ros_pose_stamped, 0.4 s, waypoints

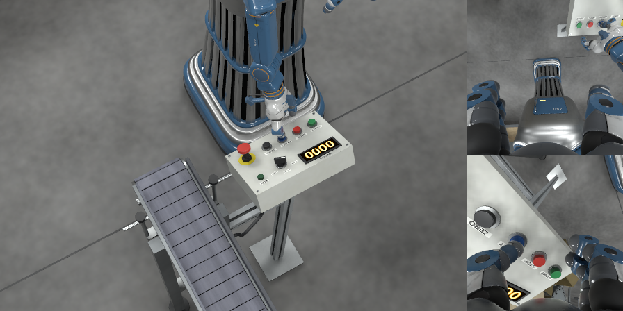R 534 -220 71, 38 9 -92, -70 68 -23, 59, tips 0 -41 115, 15 41 117, -15 41 117. L 446 13 402, 0 0 -100, 0 -100 0, 115, tips 0 72 116, 15 -71 117, -15 -71 117. Camera 1276 -778 1913, -36 19 -91, 48 88 -1
right_pose: {position: {x: 0.5343, y: -0.2204, z: 0.0705}, orientation: {x: -0.401, y: 0.894, z: -0.039, w: 0.195}}
right_gripper: {position: 0.0591}
right_thumb: {thumb_x: 0.0000, thumb_y: -0.0411, thumb_z: 0.1154}
right_index: {index_x: 0.0152, index_y: 0.0406, index_z: 0.1172}
right_middle: {middle_x: -0.0153, middle_y: 0.0406, middle_z: 0.1172}
left_pose: {position: {x: 0.4459, y: 0.0134, z: 0.4020}, orientation: {x: 1.000, y: 0.000, z: 0.000, w: 0.000}}
left_gripper: {position: 0.1146}
left_thumb: {thumb_x: 0.0000, thumb_y: 0.0720, thumb_z: 0.1156}
left_index: {index_x: 0.0152, index_y: -0.0707, index_z: 0.1173}
left_middle: {middle_x: -0.0152, middle_y: -0.0707, middle_z: 0.1173}

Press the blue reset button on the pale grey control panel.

right_pose: {position: {x: 0.5381, y: -0.2324, z: 0.1052}, orientation: {x: -0.403, y: 0.895, z: -0.031, w: 0.188}}
right_gripper: {position: 0.0325}
right_thumb: {thumb_x: 0.0000, thumb_y: -0.0282, thumb_z: 0.1158}
right_index: {index_x: 0.0153, index_y: 0.0269, index_z: 0.1172}
right_middle: {middle_x: -0.0153, middle_y: 0.0269, middle_z: 0.1172}
left_pose: {position: {x: 0.4475, y: 0.0130, z: 0.4014}, orientation: {x: 1.000, y: 0.000, z: 0.000, w: 0.000}}
